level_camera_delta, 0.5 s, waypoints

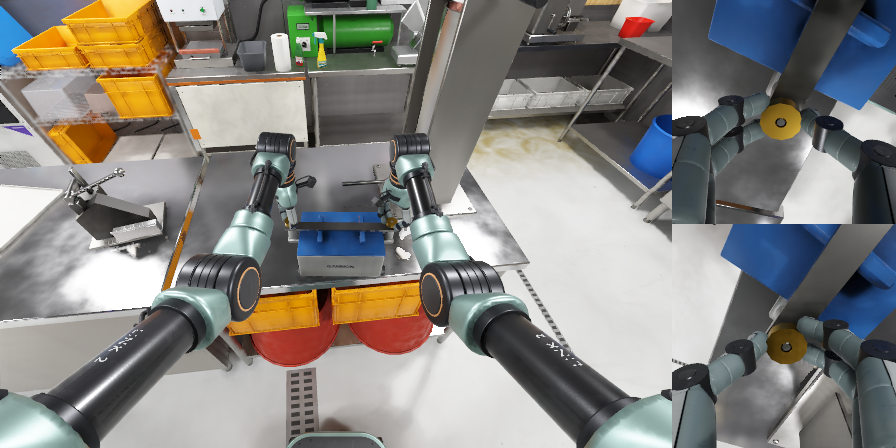R 157 586 513, 0 100 0, -59 0 81, 22, tips 0 -20 146, 12 18 146, -12 21 146. L -127 587 517, 0 100 0, 38 0 -93, 22, tips 0 20 145, 12 -19 146, -12 -21 146. Base. Head 0 49. Camera 753, 0 76 65, 100 0 0

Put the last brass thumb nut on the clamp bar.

R500499503500628500486t500511496i500494498m500490497 L497500498500627500485t500492498i500507498m500510497 B500499500
